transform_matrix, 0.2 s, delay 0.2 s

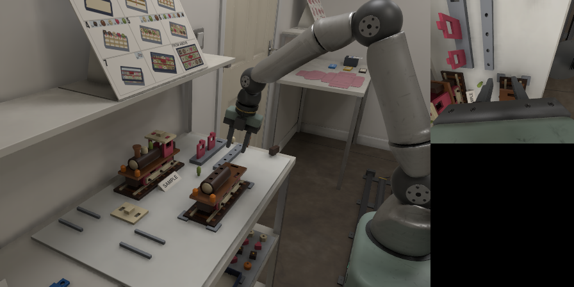R 544 -87 116, 16 3 -99, -98 -12 -16, 41. Base. Camera 165 837 591, 40 -81 -43, -89 -46 4
matrix: 0.121 -0.979 0.162 0.544 -0.993 -0.118 0.026 -0.087 -0.006 -0.164 -0.987 0.116; gripper: 0.041
base: 0.000 0.000 0.000

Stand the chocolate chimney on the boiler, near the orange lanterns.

matrix: 0.179 -0.979 0.094 0.565 -0.984 -0.178 0.022 -0.184 -0.005 -0.097 -0.995 0.096
